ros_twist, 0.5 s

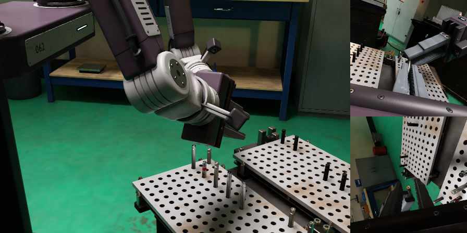R 563 -165 147, 40 74 -54, -13 -53 -84, 26. L 543 -126 141, 48 -86 -19, -85 -51 14, 7. Camera 578 -824 455, -18 89 -41, 98 20 0

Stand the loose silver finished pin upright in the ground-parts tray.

right_twist: {linear: {x: 0.000, y: 0.000, z: 0.001}, angular: {x: -0.01, y: 0.00, z: 0.00}}
right_gripper: {position: 0.000}
left_twist: {linear: {x: 0.000, y: 0.000, z: 0.000}, angular: {x: 0.00, y: 0.00, z: 0.00}}
left_gripper: {position: 0.000}
